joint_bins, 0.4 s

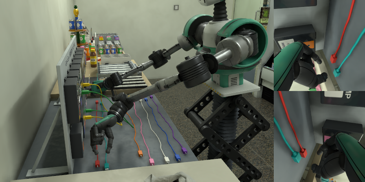R joints 54 31 -63 75 -5 -81 29, 620 -313 815, -1 -78 -62, 100 0 -1, 14, tips 15 26 125, 15 67 125, 6 44 74, -10 40 66, -21 39 59. L joints 85 32 -112 75 24 -77 52, 620 312 815, 0 79 -61, -100 1 1, 14, tips 15 -27 124, 15 -68 126, 7 -44 74, -10 -40 66, -21 -40 59. Torso joints 257. Base. Camera 626 1168 1336, -15 -93 -32, -99 16 -1

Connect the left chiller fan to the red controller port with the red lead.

130 118 127 106 124 138 132 38 128 128 128 128 128 128 128 128 128 128 128 128 128 128 128 120 118 130 106 128 138 127 36 128 128 128 128 128 128 128 128 128 128 128 128 128 128 128 128 128 128 128
